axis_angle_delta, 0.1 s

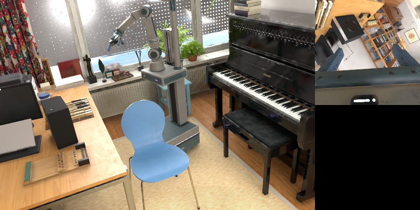R 403 -137 472, 64 66 -39, -51 75 42, 110. Base. Camera 1488 2071 1039, -50 -75 -44, -79 60 -12

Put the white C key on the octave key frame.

position: 0.0 0.0 0.0
base: 0.9 0.0 0.5
